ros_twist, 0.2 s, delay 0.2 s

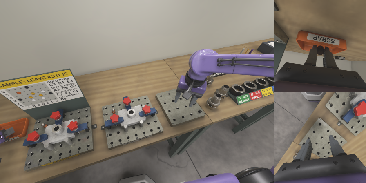R 408 -274 147, 0 0 -100, 53 85 0, 54. L 464 568 14, 69 16 -71, -22 97 0, 23. Base. Camera 127 -13 588, 64 -11 -76, -17 -99 0

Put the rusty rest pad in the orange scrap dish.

right_twist: {linear: {x: 0.000, y: 0.000, z: 0.000}, angular: {x: 0.00, y: 0.00, z: 0.00}}
right_gripper: {position: 0.054}
left_twist: {linear: {x: -0.002, y: 0.001, z: -0.003}, angular: {x: 0.00, y: 0.00, z: 0.00}}
left_gripper: {position: 0.000}
cmd_vel: {linear: {x: 0.000, y: 0.000}, angular: {z: 0.00}}
